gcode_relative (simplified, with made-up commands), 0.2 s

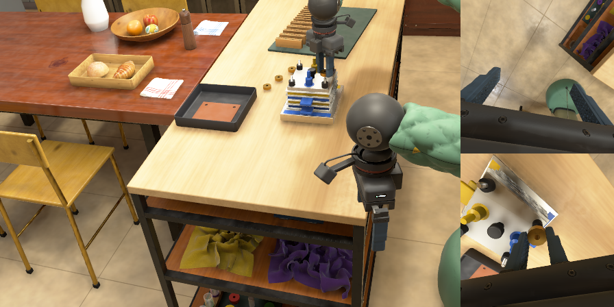R 667 -161 166, 0 0 -100, -57 82 0, 27. L 692 559 261, 0 0 -100, 0 -100 0, 110. Base. Camera 859 1207 927, 8 -80 -60, -99 0 -13

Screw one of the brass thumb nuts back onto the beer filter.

T1 G91 G1 X0.2 Y0.1 Z-4.3 A0.0 B0.0 C0.0 S0.9
